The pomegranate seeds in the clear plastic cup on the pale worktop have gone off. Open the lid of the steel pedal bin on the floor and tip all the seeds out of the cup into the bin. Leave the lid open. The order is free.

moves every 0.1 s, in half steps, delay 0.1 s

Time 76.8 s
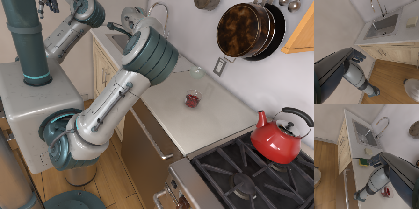C539 R489594443500600500516500599093t515490622i521603619m504605623r487605619l472601598e503539334 L385576486501600500483500401093t515510622i521397619m504395623r487394619l472398598e449547421

hold
R502500499 L497510502497498499500
L493526504494496497500
R504500495 L485554511485492495500
R508500493 L478582515478488490500
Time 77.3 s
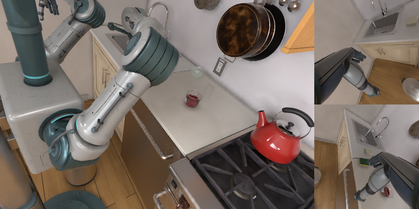C539 R489594443500600500516500599093t515490622i521603619m504605623r487605619l472601598e503539334 L384580486502600496485497401093t515510622i521397619m504395623r487394619l472398598e449548422

R513500490 L476598518474484487500
R515498487 L476602518475484489500
R520498482 L478606517473484490500
R522498478 L481606515475484489500
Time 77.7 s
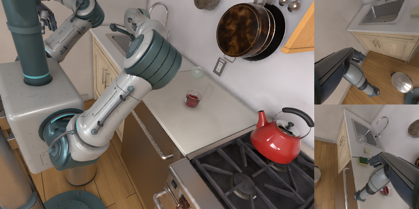C539 R492594440500600500516500599093t515490622i521603619m504605623r487605619l472601598e505539331 L379601489513597478495478402093t515510622i521397619m504395623r487394619l472398598e445552435

R523498475 L484606516476484491500
R525496475 L484606516476484491500
R527498475 L488608516478484490500
R527498475 L492608514481486490500
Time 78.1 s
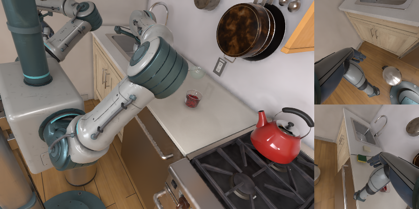C539 R497593435500600500516500599093t515490622i521603619m504605623r487605619l472601598e507540326 L376625492524589462504460408093t515510622i521397619m504395623r487394619l472398598e440560450

R526498474e519512473 L494608513481486490500
R526498474 L496606514481486490500
R527498475 L501606513482486492500
R526498476 L502606512483486494500
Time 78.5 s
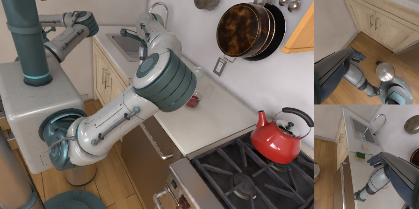C539 R503593429500600500516500599093t515490622i521603619m504605623r487605619l472601598e511542320 L375648494536580452510446417093t515510622i521397619m504395623r487394619l472398598e434573462

R525498475 L506608510484488493500
R526498474 L510608510484488493500
R526498474 L513606511486488492500
R527498475499500503500 L517608509487488494500
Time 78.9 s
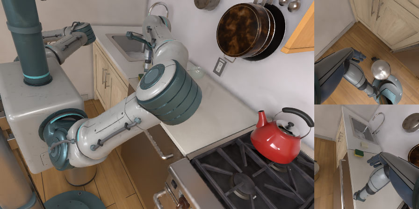C539 R509592423500600500516500599093t515490622i521603619m504605623r487605619l472601598e513545314 L377671496545571445513434426093t515510622i521397619m504395623r487394619l472398598e428587469

R526496476 L521606509488490495500
R527496475500500500500 L523604508490490494500
R526498474e511518475 L527602508492490493500
R526498474e512518477 L529602507493492495500e479560500
